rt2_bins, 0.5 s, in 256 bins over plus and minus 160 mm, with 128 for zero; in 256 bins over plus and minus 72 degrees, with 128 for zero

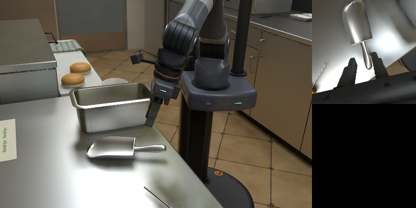R 578 -297 118, -4 -30 -95, -99 11 0, 33. Camera 1352 -358 517, -90 9 -42, 9 100 2

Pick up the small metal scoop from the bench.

0 126 113 73 135 123 128 179
